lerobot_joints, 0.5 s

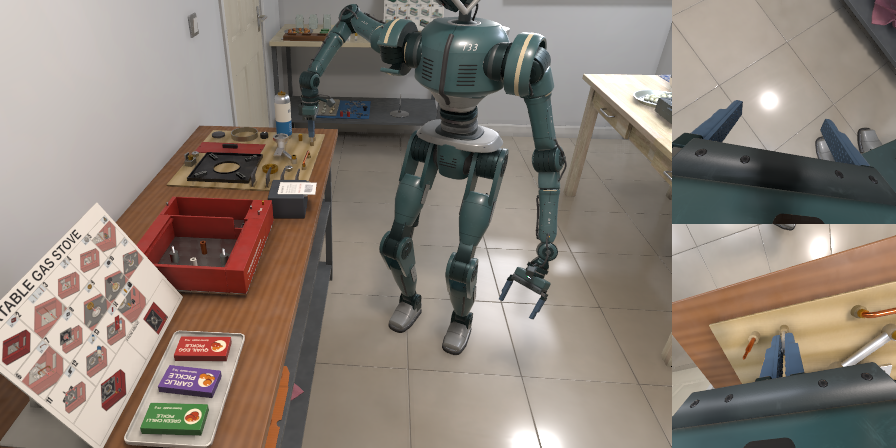R joints 73 126 -113 120 80 -54 59, 125 -529 858, 0 0 -100, 90 44 0, 5. L joints -12 19 -2 36 -64 24 -121, 224 370 468, 51 -17 -84, -35 -94 -2, 110. Torso joints 431. Base. Camera 1644 580 1618, -71 -47 -53, -55 84 -1
{"right_j1.pos": 73.3, "right_j2.pos": 125.8, "right_j3.pos": -112.8, "right_j4.pos": 120.0, "right_j5.pos": 79.5, "right_j6.pos": -53.8, "right_j7.pos": 59.2, "right_grip.pos": 5, "left_j1.pos": -11.5, "left_j2.pos": 18.7, "left_j3.pos": -1.8, "left_j4.pos": 35.6, "left_j5.pos": -63.7, "left_j6.pos": 24.3, "left_j7.pos": -121.4, "left_grip.pos": 100, "t1.pos": 430.9, "forward.pos": 0.0, "left.pos": 0.0, "turn_left.pos": 0.0}

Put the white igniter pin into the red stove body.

{"right_j1.pos": 74.7, "right_j2.pos": 117.0, "right_j3.pos": -102.2, "right_j4.pos": 122.8, "right_j5.pos": 81.6, "right_j6.pos": -64.8, "right_j7.pos": 70.6, "right_grip.pos": 0, "left_j1.pos": -11.7, "left_j2.pos": 18.8, "left_j3.pos": -2.0, "left_j4.pos": 36.0, "left_j5.pos": -63.8, "left_j6.pos": 24.2, "left_j7.pos": -120.9, "left_grip.pos": 100, "t1.pos": 430.3, "forward.pos": 0.0, "left.pos": 0.0, "turn_left.pos": 0.0}
